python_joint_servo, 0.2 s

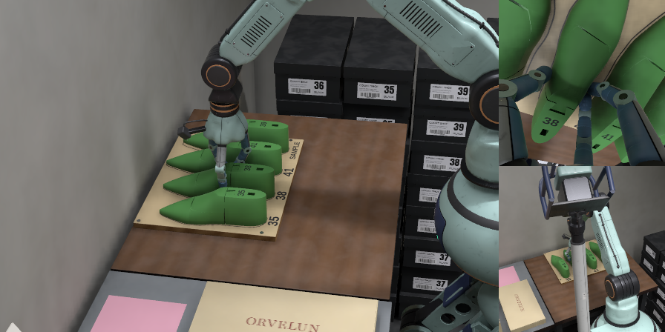R joints 2 35 98 -4 38 90, 510 -28 861, 3 -4 -100, 2 -100 5, 37, tips 0 -49 147, 8 13 148, -10 11 147. Torso joints 265. Base. Camera 113 1403 1858, 20 -81 -56, -98 -21 -4
arm.servo_j([0.031, 0.609, 1.703, -0.064, 0.656, 1.567])
arm.gripper.move(0.037)
arm.move_thumb(0.000, -0.049, 0.147)
arm.move_index(0.008, 0.013, 0.148)
arm.move_middle(-0.010, 0.011, 0.147)
torso.move(0.265)
base.move(0.000, 0.000, 0.000)

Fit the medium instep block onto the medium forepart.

arm.servo_j([0.032, 0.610, 1.703, -0.063, 0.656, 1.565])
arm.gripper.move(0.055)
arm.move_thumb(0.000, -0.059, 0.147)
arm.move_index(0.017, 0.018, 0.147)
arm.move_middle(-0.019, 0.016, 0.146)
